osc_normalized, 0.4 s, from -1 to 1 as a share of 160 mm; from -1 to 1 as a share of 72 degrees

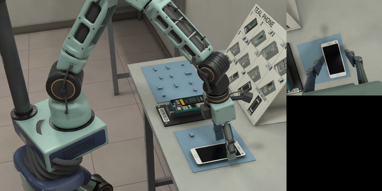R 334 -397 45, 17 -6 -98, -41 -91 -1, 83. Base. Camera -418 -1050 862, 48 69 -54, 80 -60 -5

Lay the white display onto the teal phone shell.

[-0.028, 0.034, 0.006, 0.016, 0.031, 0.000, -0.20, 0.000, 0.000, 0.000]
